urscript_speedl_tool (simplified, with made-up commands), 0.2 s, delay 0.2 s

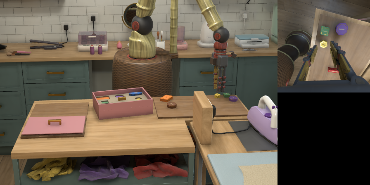R 415 757 2186, -1 100 0, 33 0 -95, 45. Camera 829, 0 34 94, 100 1 0

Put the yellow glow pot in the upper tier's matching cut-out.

speedl(in_tool([0.004, 0.002, 0.064, 0.01, -0.01, 0.00]), a=5)
rq_move(168)
